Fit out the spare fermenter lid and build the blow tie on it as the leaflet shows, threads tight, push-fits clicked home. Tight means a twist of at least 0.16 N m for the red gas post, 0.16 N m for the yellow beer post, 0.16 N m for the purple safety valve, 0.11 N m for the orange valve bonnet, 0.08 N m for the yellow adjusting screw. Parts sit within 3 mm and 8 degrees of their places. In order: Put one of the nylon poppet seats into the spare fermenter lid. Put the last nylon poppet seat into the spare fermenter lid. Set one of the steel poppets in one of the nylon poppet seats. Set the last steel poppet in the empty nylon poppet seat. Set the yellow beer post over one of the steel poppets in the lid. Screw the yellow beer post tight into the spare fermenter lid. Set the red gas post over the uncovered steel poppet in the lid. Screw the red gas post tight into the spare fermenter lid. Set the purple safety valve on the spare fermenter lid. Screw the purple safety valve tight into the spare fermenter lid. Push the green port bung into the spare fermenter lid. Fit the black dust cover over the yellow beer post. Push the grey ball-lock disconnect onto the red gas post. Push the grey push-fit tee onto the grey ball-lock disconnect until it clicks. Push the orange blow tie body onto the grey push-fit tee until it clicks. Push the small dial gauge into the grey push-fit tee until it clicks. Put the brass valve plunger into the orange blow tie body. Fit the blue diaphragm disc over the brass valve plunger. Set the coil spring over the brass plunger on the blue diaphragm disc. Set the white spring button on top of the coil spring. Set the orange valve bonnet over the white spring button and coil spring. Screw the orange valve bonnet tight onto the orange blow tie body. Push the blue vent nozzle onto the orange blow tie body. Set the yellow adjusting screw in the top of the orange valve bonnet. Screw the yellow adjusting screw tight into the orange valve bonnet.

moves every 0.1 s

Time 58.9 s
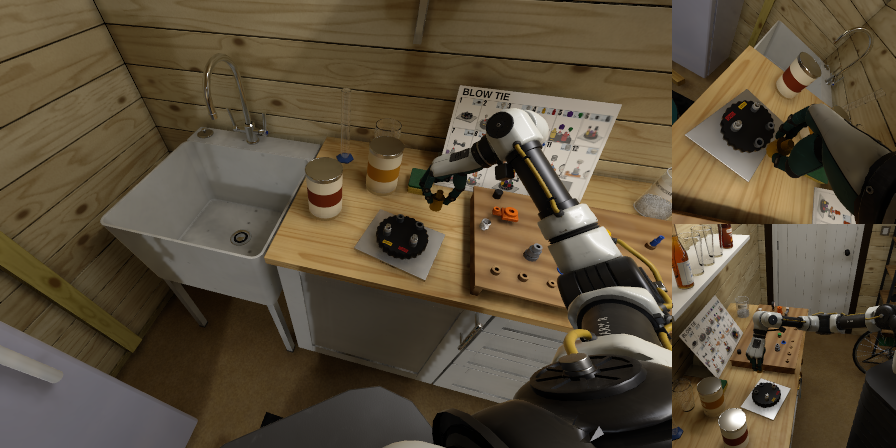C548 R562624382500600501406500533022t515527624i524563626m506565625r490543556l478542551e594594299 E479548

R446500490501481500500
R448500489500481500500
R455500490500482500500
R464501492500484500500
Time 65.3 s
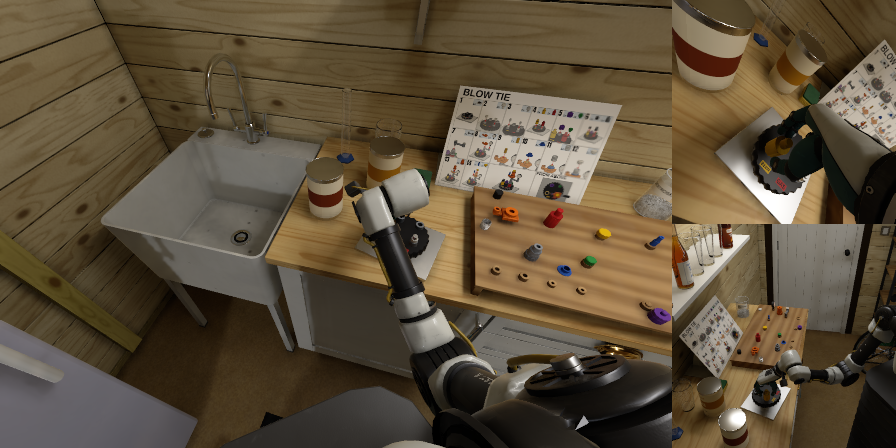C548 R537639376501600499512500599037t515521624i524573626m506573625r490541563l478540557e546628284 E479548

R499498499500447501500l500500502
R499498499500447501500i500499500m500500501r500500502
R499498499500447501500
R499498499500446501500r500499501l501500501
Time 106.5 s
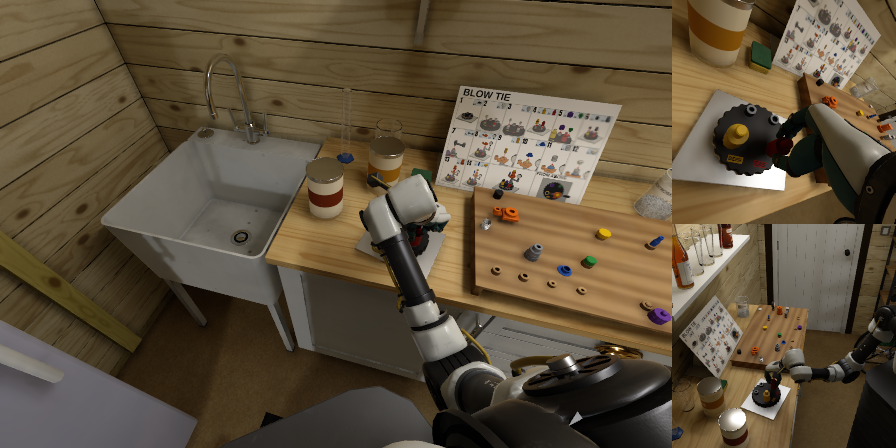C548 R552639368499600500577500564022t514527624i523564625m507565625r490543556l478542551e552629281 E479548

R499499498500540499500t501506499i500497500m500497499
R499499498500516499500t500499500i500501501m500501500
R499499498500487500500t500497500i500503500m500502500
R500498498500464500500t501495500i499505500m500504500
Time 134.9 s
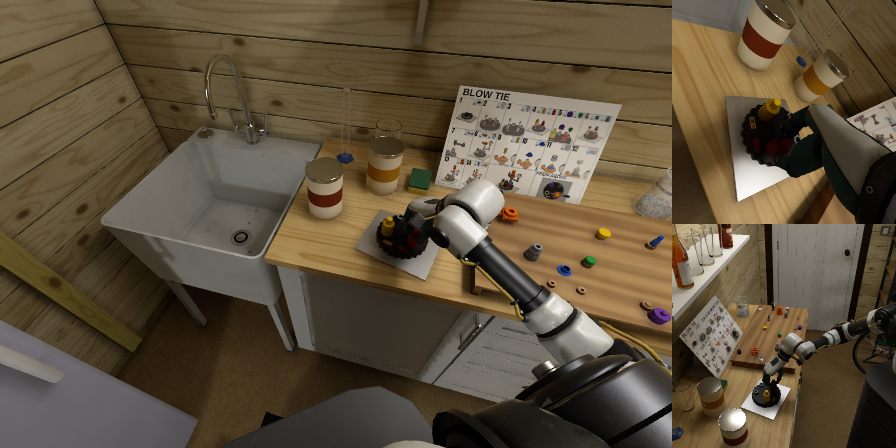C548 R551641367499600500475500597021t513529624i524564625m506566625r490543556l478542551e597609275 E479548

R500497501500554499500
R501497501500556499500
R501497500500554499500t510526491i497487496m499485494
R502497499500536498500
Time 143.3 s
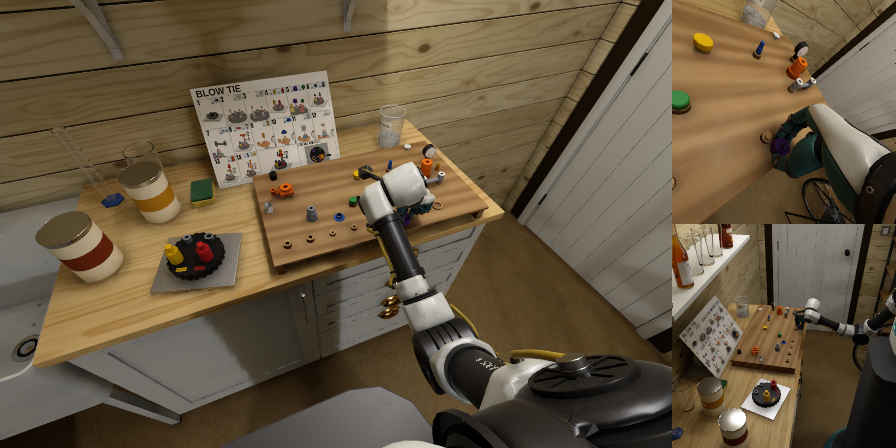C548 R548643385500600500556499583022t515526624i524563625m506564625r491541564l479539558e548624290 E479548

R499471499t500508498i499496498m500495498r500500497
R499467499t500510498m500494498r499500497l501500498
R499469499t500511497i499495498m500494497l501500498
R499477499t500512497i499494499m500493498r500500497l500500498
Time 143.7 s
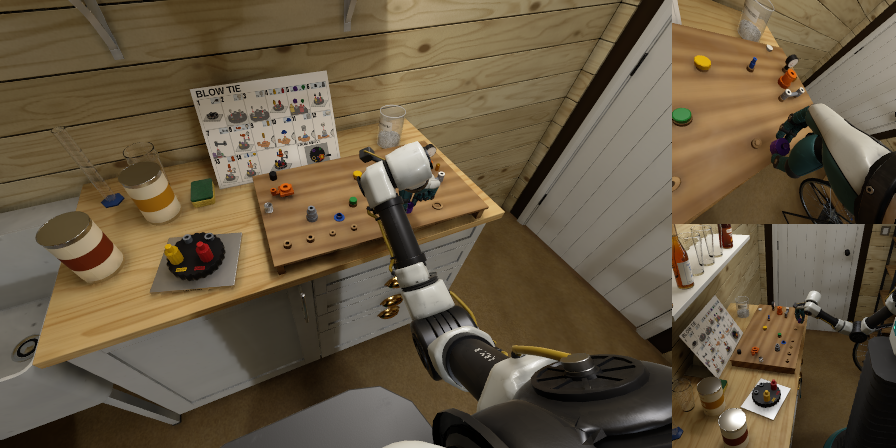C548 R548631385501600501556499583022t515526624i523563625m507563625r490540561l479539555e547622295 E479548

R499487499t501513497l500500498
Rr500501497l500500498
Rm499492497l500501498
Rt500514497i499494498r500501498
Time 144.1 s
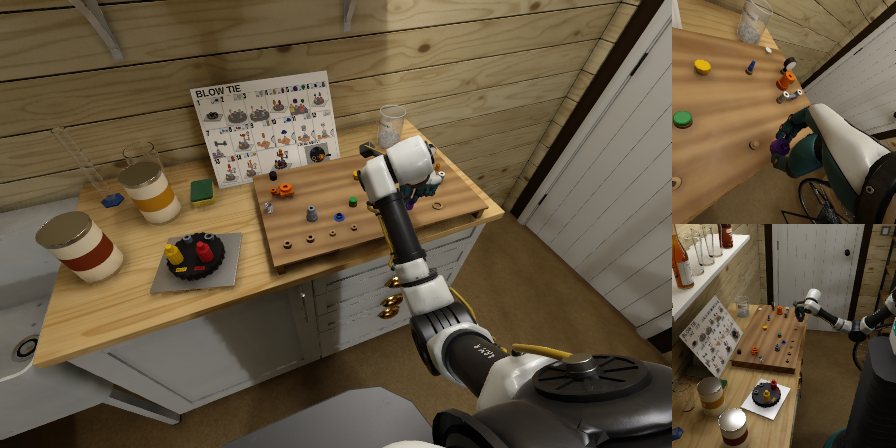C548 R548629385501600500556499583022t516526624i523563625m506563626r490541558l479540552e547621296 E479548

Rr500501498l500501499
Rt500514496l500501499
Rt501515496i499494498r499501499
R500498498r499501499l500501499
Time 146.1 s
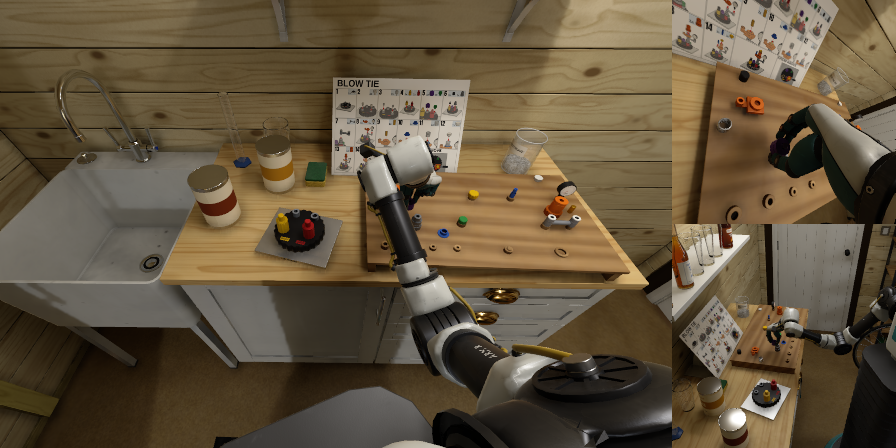C548 R548629385501600500556499583021t515526624i523563625m506563625r490543556l478542551e549621294 E479548

B504513570
B504513565
B504511556
B503508545
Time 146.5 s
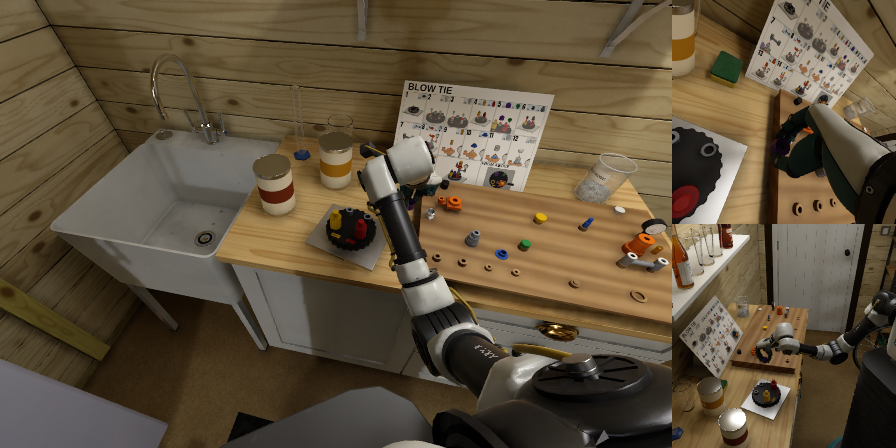C548 R549629385501600500556499583021t515526624i523563625m506563625r490543556l478542551e549621295 E479548

B502505532
B501503519
hold
hold
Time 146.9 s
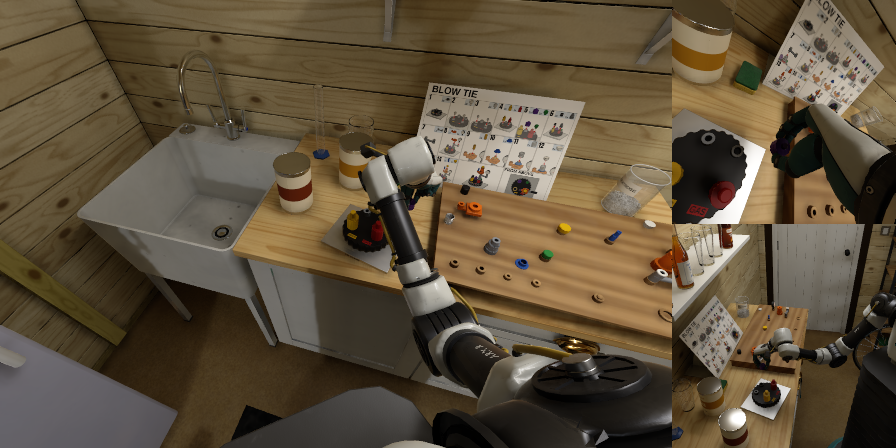C548 R549629385501600500556499583021t515526624i523563625m506563625r490543556l478542551e548621296 E479548

hold
hold
hold
R495498500500496500500
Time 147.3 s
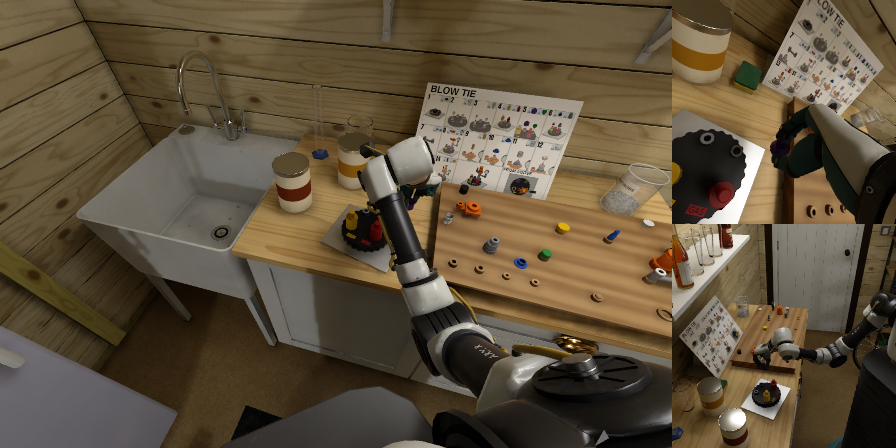C548 R548629385501600500556499583021t515526624i523563625m506563625r490543556l478542551e547621296 E479548

R492499502500492500500
R489499504500488500500
R486499505500485500500
R484499505500482500500
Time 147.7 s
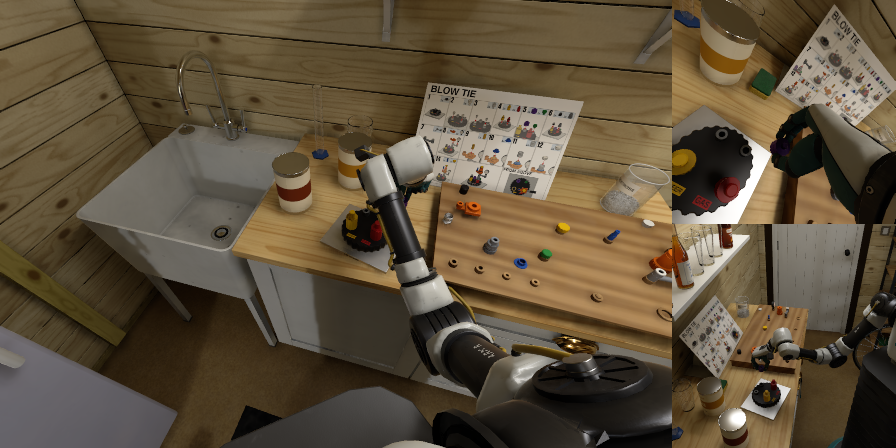C548 R544630387501600500540500592021t515526624i523563625m506563625r490543556l478542551e547621296 E479548

R483499506500481500500
R483499506500482500500
R483499506500482500500
R482499506500482500500
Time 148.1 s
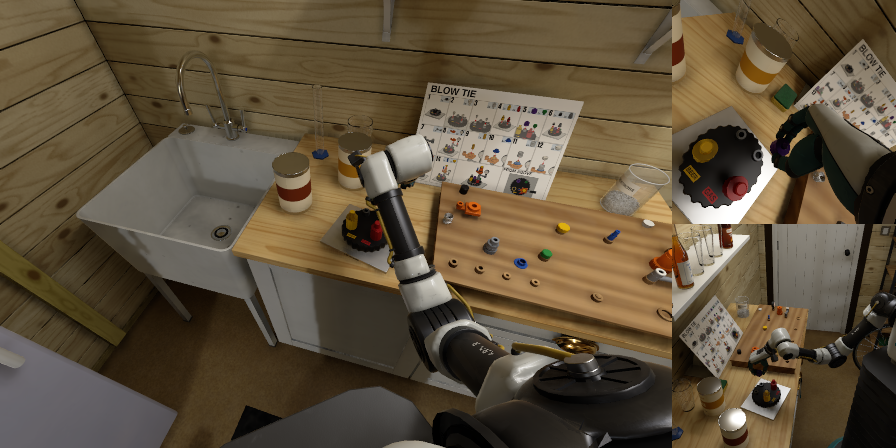C548 R537630390501600500514500599021t515526624i523563625m506563625r490543556l478542551e546620297 E479548

R483499506500482500500
R483499506500482501500
R484499506500482500500
R484499506501482500500
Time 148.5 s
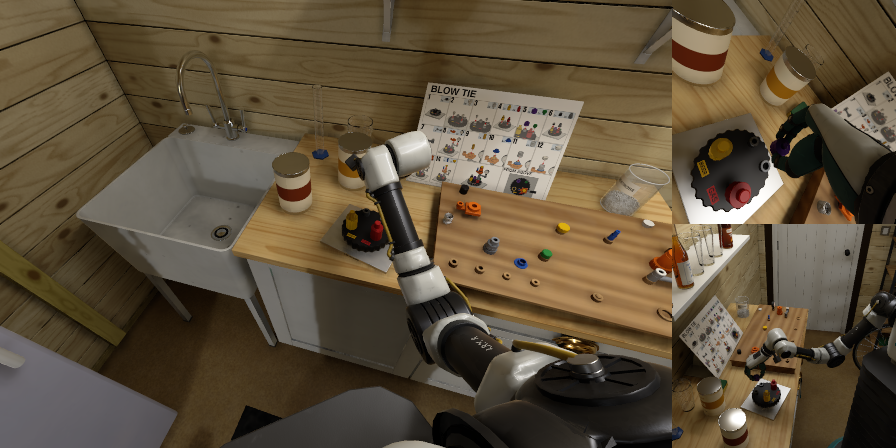C548 R530630393501600500488501599021t515526624i523563625m506563625r490543556l478542551e545619299 E479548

R483499505501482500500
R488499503500483500500
R492499502500485501500
R493505502500491501500
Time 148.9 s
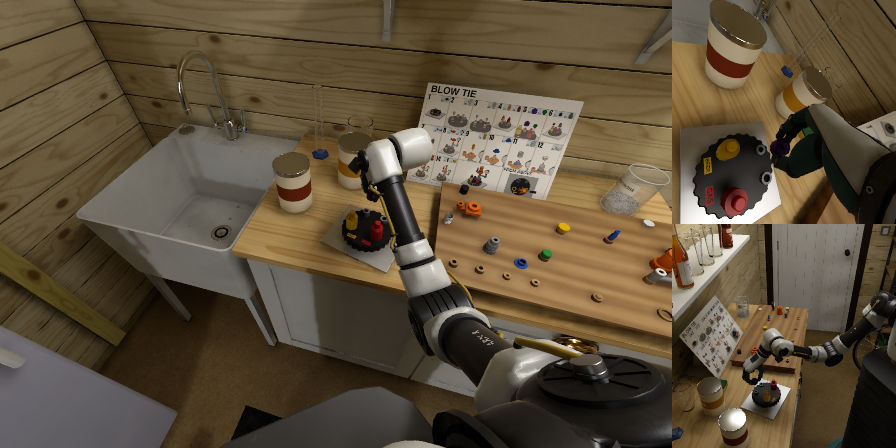C548 R526631395501600500466500594021t515526624i523563625m506563625r490543556l478542551e546617302 E479548

R492511502
R494508501
R497502499
hold
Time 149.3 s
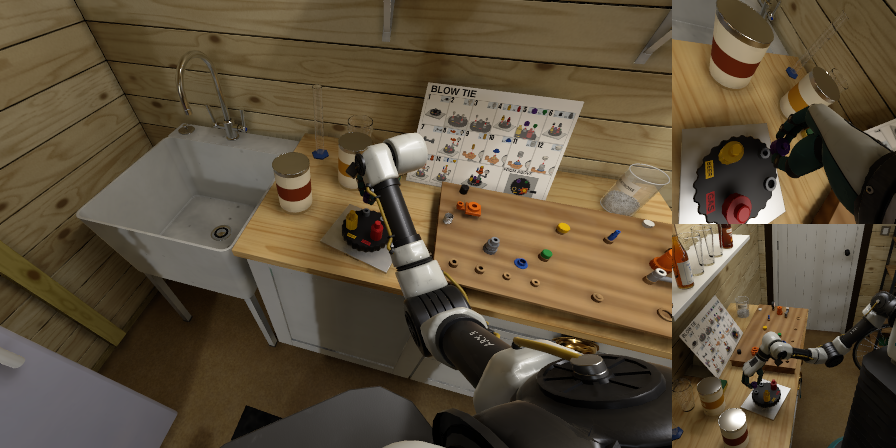C548 R524634396500600500465500594021t515526624i523563625m506563625r490543556l478542551e544617301 E479548

hold
hold
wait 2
R498503497
R498509496
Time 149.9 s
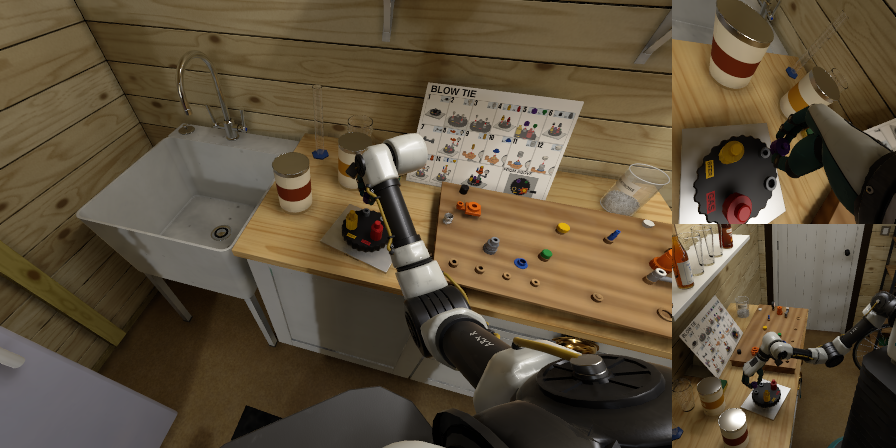C548 R524635395500600500465500594021t515526624i523563625m506563625r490543556l478542551e544617301 E479548

R498512495
R498511495
R499510496499500500500
R499508498
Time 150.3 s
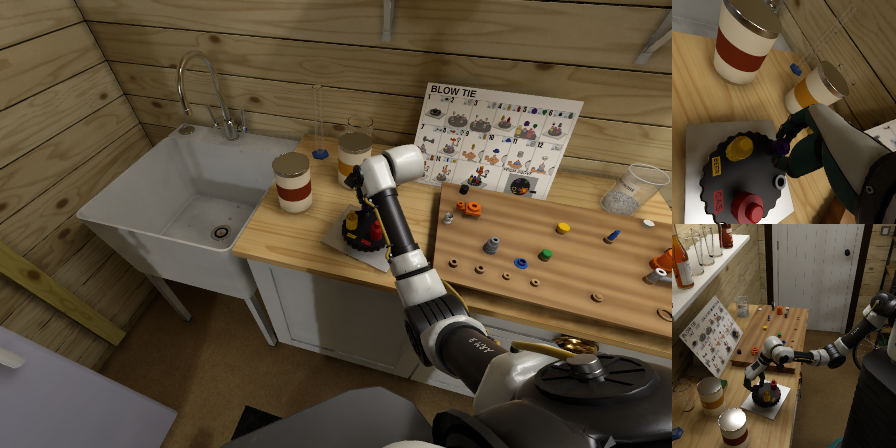C548 R523640394500600499465501594021t515526624i523563625m506563625r490543556l478542551e544619299 E479548

R499504499
R499502498
R499501498
R500502499
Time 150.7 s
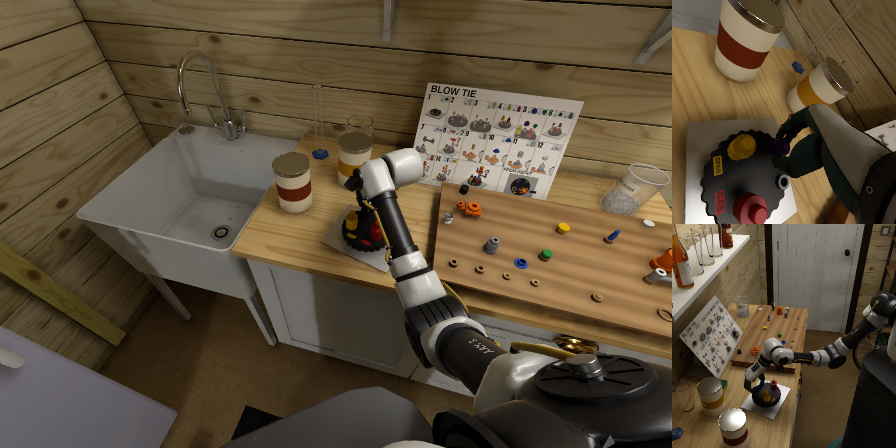C548 R523642394500600499465501594021t515526624i523563625m506563625r490543556l478542551e544620298 E479548

R500503499
R500502499
R499501498
hold
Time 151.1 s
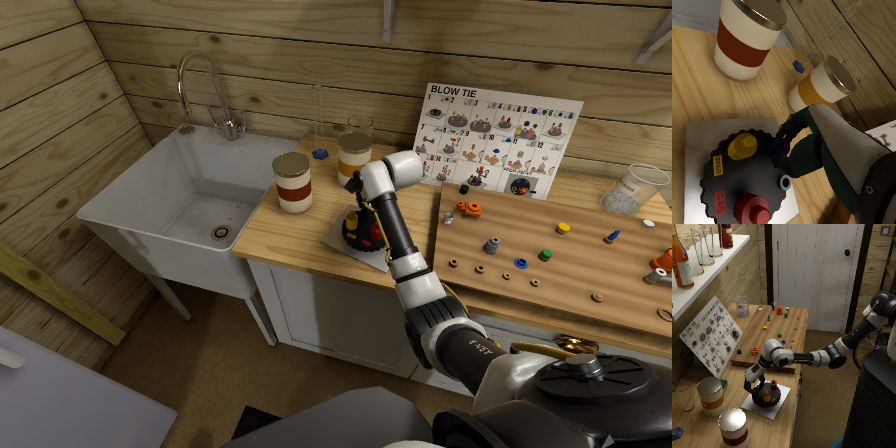C548 R523643394500600499465501594021t515527624i523563625m506563625r490543556l478542551e544620298 E479548

hold
hold
R500500498501503500500
R500500498501518500500t499516495
R500500498500535500500
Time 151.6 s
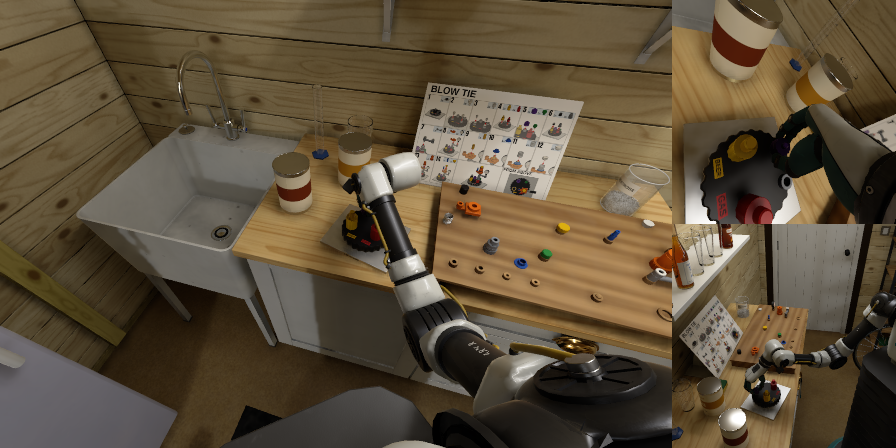C548 R523644394500600500474500597021t515527624i523563625m506563625r490543556l478542551e542621297 E479548

R500500498500545499500
R500500498500547499500
R500500498500547499500
R500500498500544499500t501512497i499495498m500492497
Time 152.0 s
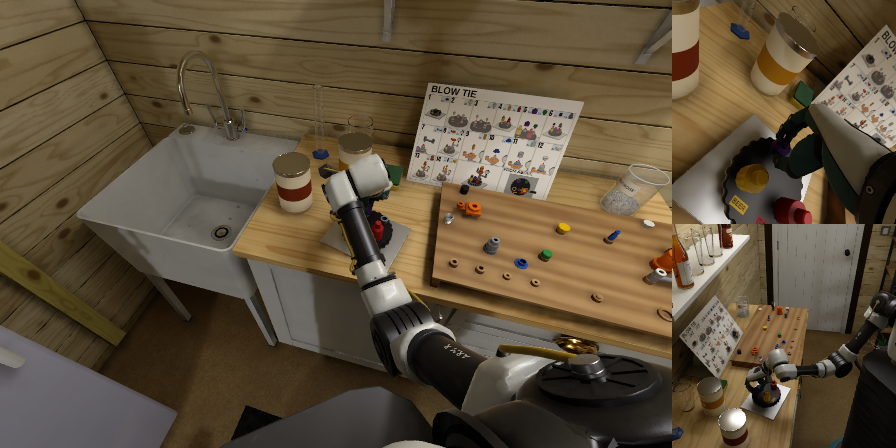C548 R524644394500600500537500593021t513527624i523563625m506564625r490543556l478542551e529620296 E479548

R500499498500528499500t500504499i500498499m500497499
R500499498500507500500t500499500i500501500m500501500
R500499497500479500500t500497500i500503500m500503500
R500498497500456500500t500495500i500505500m500505500
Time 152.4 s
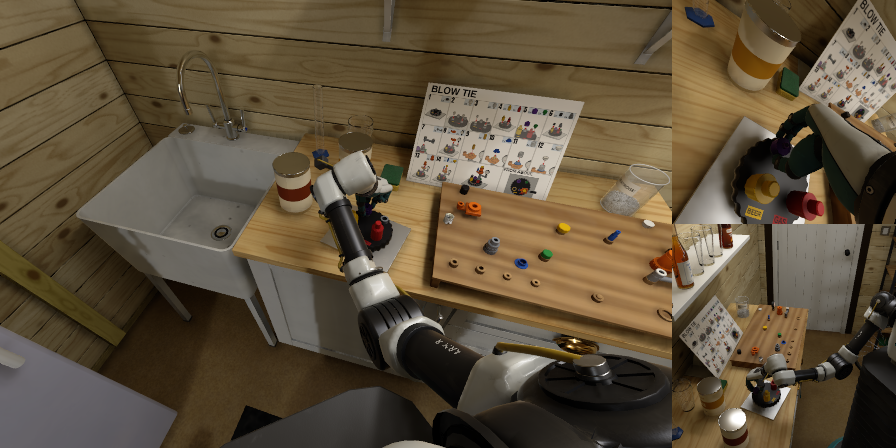C548 R524644394500600500548500588025t513525624i524565625m506566626r490543556l478542551e527619296 E479548

R500497498500445500500t501495500i500507500m500508499r500500503l501498504
R500496499500442500500t501498501i500506501m500506500r500499504l500499503
R499496500500442500500i500503500m500502500r500498507l501498506
R499496500500442501500t501501500r500499504l500500503
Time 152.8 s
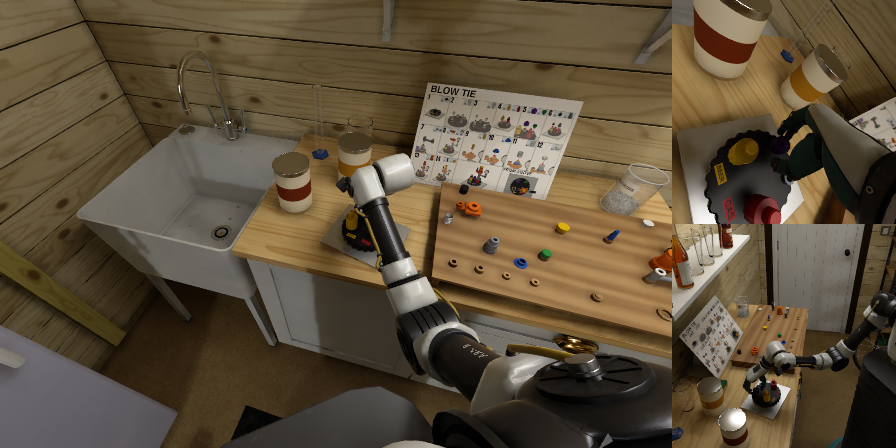C548 R524644394501600499471501596036t514521624i524572625m506573625r490541560l478540555e543621297 E479548

R499496500500442501500r500501503l500500503
R499497499500442501500r500500502l500500502
R499496499500443501500r500500502
R499496499500446501500t500503500i500498500m500497500r500499503l501499502
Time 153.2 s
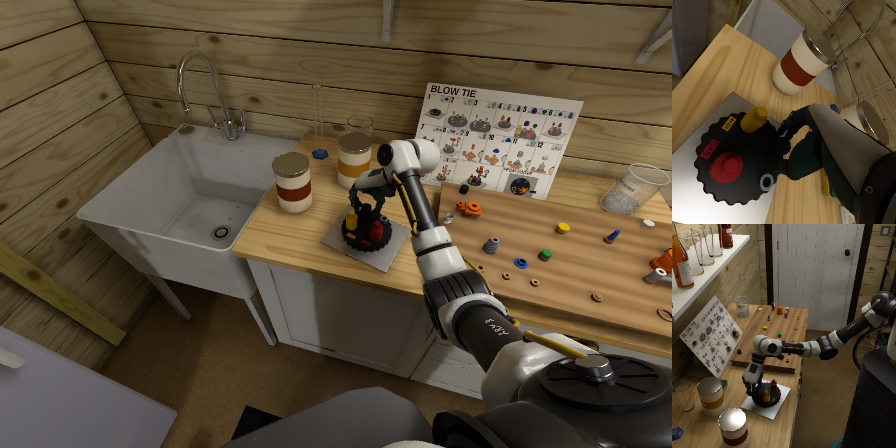C548 R523644394501600500410501544035t515522624i524572625m506572625r490541564l478540558e552611308 E479548

R499496499500457501500t500504500i500496500m500495500
R499497499500467501500m500495500
R500497498500474500500t500503500i500496500m500495500
R500497499500476500500t500500501i500496500m500495500
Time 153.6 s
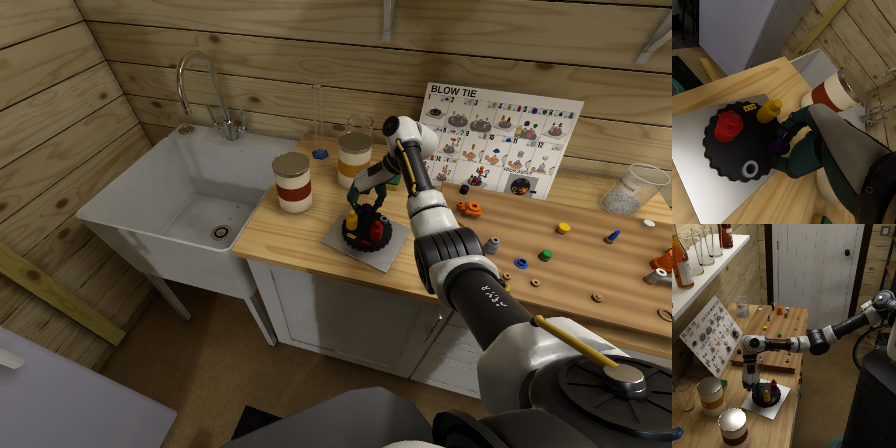C548 R524644394500600500400500494026t515526624i524568625m506566625r490540566l479539560e547597319 E479548

R499497499500478500500t500498500m500495500
R499498498500485500500t500501500i500501501m500499500
R500498497500495499500t500507499i500499500m500498499r500500499l500500499
R501498497500509499500t501513497i499496499m500496498r500500497l501500497
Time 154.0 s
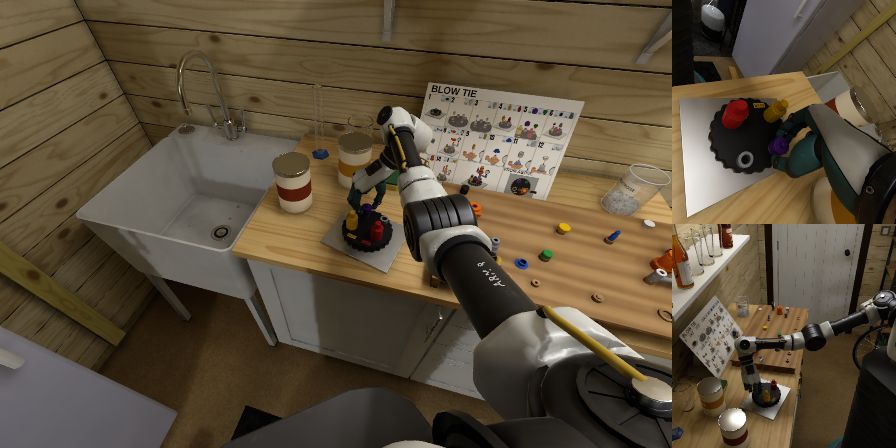C548 R524643394500600500404500473024t515526624i524567626m506564626r490540566l478539560e542587325 E479548

R500498497500519500500t501509498i499496499
R500498497500523500500t501509498m500495498r500500497l501501497
R499498497500524500500t502510497i499496498m500493497r500500497l501501497
R499498498500528500500t503512497i499494498m500492496
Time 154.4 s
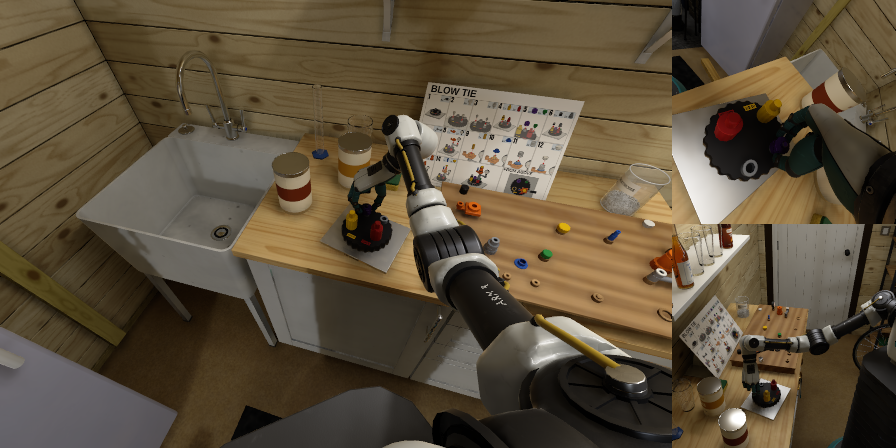C548 R524643394501600500400501501022t514528624i523565625m506564625r490540562l479540556e548600318 E479548

R499498498501538500500t503514496m500491496r500500497l500500498
R499498498501546500500t504515496l500500498
R499498497501553500500t503515496m499492497r500501497l500500498
R499498498500557500500r500501497l500501498
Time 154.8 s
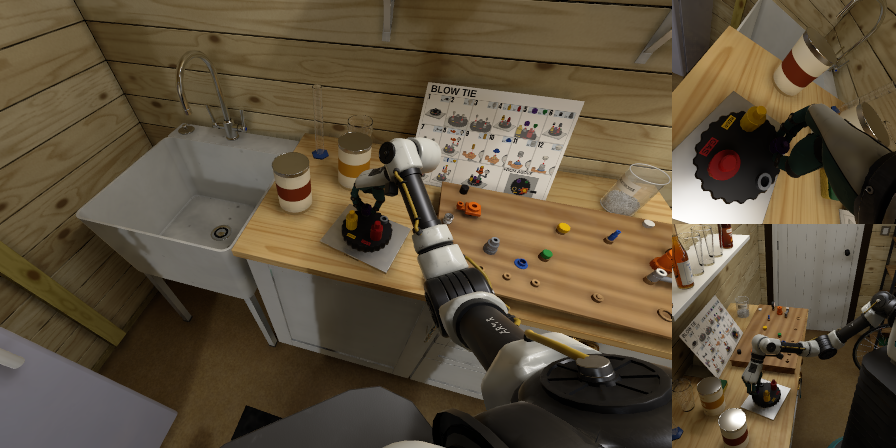C548 R524644394501600500419501559021t514528624i523565625m506564625r490541559l479540553e552613305 E479548

R499498498501558500500i499494498
R498498499501558500500
R498498499501559500500i499493498r500501499l500501499
R498498499501559500500
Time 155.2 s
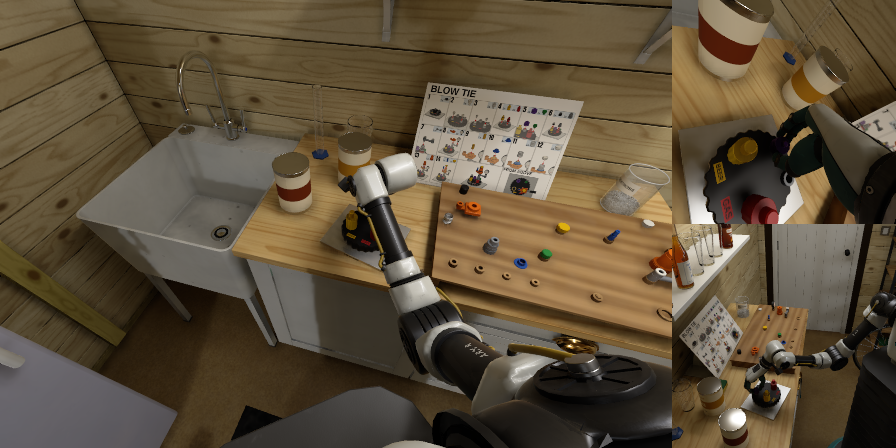C548 R524644394500600499488501599021t514529624i523566625m506564625r490541557l478541551e540621296 E479548

R499497499501559499500
R499497499501556499500t502511497i499495499m500493497r500501499
R498497499501538499500t501504499i500498500m500497499r500501500
R499497499500513499500t500499500i500501500m500501500r500499500
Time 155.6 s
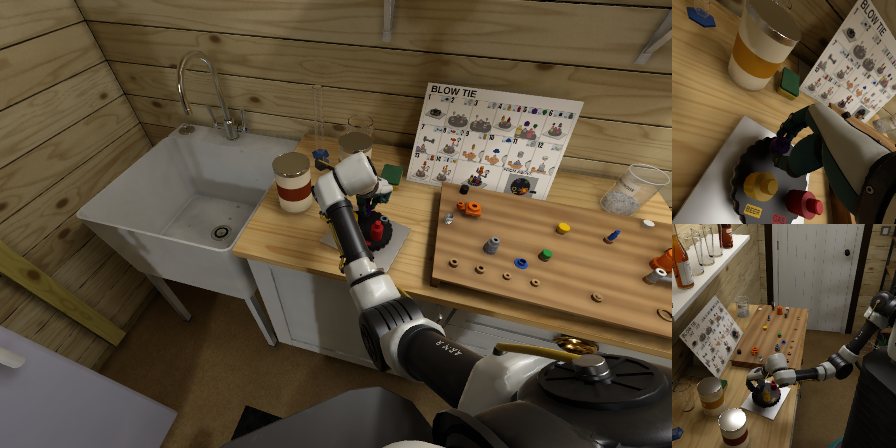C548 R524644394500600500556500583022t514528624i523566625m506564625r490543556l478542551e525618297 E479548

R499497499500482499500t500497500i500503500m500503500
R499498499500458500500t500496500i500505500m500505500
R500498499500445500500
R500498499500442500500i500501500m500504500r500500502l500499501
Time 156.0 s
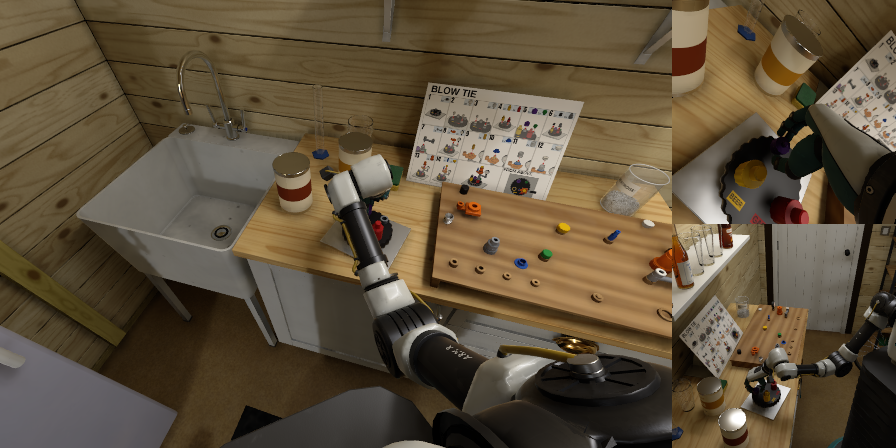C548 R524644394500600499514500599031t514524624i524571625m506569625r490541556l478542551e534621295 E479548

R499498499500441500500t501498500i500501500r500499504l500499503
R499498499500441501500r499501505
R499497499500442501500r500499505l501499505
R500497499500442501500r500499504
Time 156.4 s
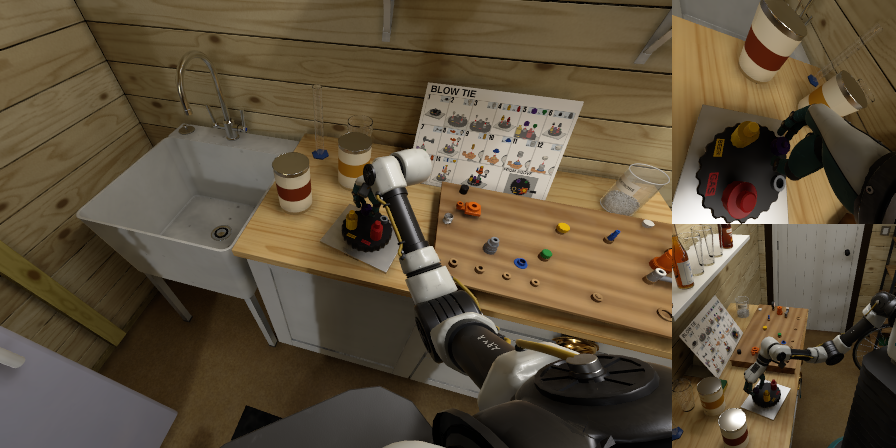C548 R523644394501600500437501577034t515522624i524571625m506572625r490541562l478540555e550617301 E479548

R499497499500444501500m501500500r500499503l500500503
R499497499499446501500t500501500i500499500m501498500r500500503l500499503
R499497499499455501500t500504500i500496500m500495500
R499497499500466501500m500495500
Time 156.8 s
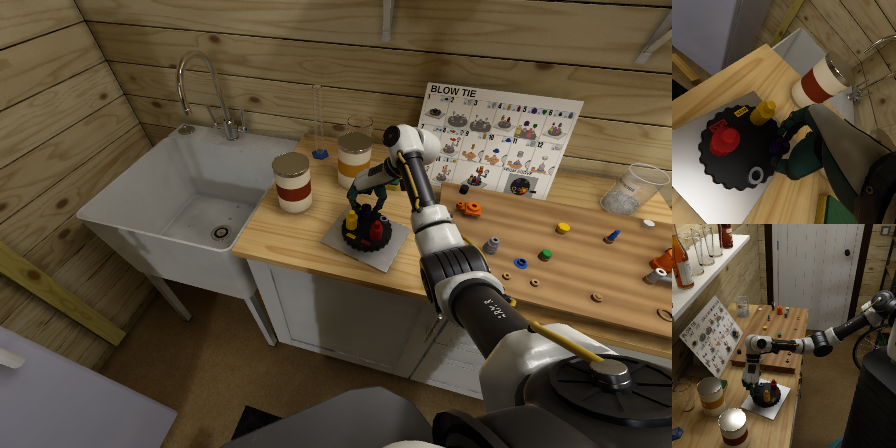C548 R523644394501600500401501514031t515524624i524570625m506569625r490540566l478539559e549603315 E479548

R500498498500474500500i500496500m500495500
R500498498500476500500t500500501i500496500m500495500
R500497498500477500500t500498500i500496500m500498500
R499497498500484500500t499500500i500501500
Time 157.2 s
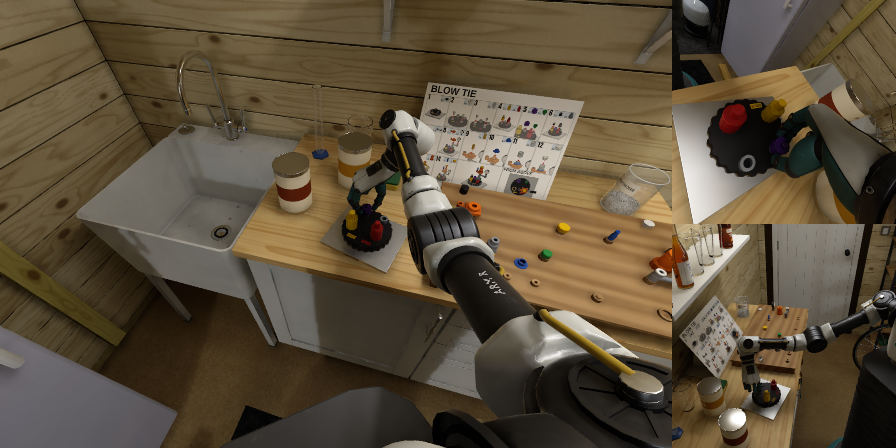C548 R523644394500600500402500478025t515525624i524566625m506565626r490540566l478539559e543590324 E479548

Rt500507498i500498499m500497498r500500499
Rt501513497i499495498m500494497r500500497l501501498
Rt501514496i499493498m500493497l501501497
Rt501513497r500500497
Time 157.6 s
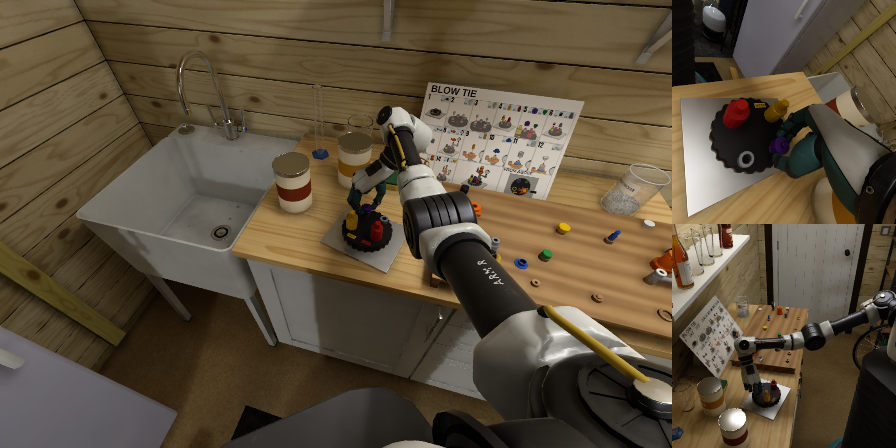C548 R524644394500600499404500472022t515527624i524565625m506564625r490540564l479539557e542586326 E479548

Rr500500497l501500498
Rr500500497l500500498
Rt501510498i499495499m499494498r500500497l500500498
Rt501509498r500500497l500500498
